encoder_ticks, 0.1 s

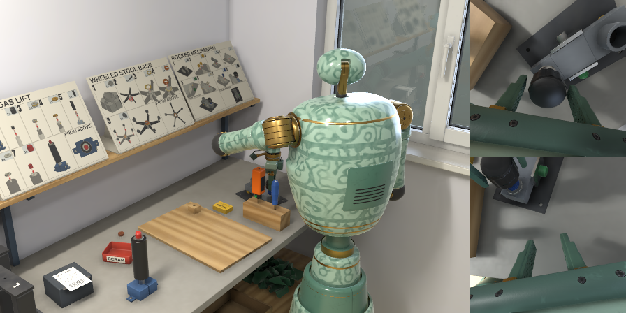R joints 1 8 -28 124 46 -104 20, 364 -63 94, 35 36 -86, 71 -71 0, 40. L joints 70 24 -91 96 95 -97 -19, 427 75 95, 0 0 -100, 84 -54 0, 66. Torso joints 368. Base. Camera -1556 1062 1164, 85 -35 -39, -38 -93 0
2056,2144,1735,3456,2567,866,2274,40,2846,2317,1009,3135,3129,944,1828,66,368,0,0,2048

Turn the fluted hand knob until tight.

2056,2144,1735,3456,2567,866,2274,40,2851,2317,1002,3132,3132,954,2070,66,368,0,0,2048
